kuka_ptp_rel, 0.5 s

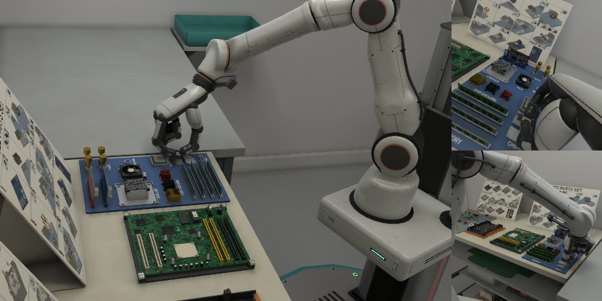R joints 58 16 109 36 52 -83, 470 -378 24, 7 25 -97, 95 -31 -1, 1, tips 25 50 155, 26 80 157, 9 64 89, -15 61 79, -31 59 72. Torso joints 357. Base. Camera 1209 690 791, -56 -66 -49, -80 60 11

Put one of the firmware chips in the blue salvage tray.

PTP_REL {A1 -0.64, A2 -0.38, A3 2.00, A4 2.39, A5 -3.38, A6 -2.20}
GRIP(0.0)
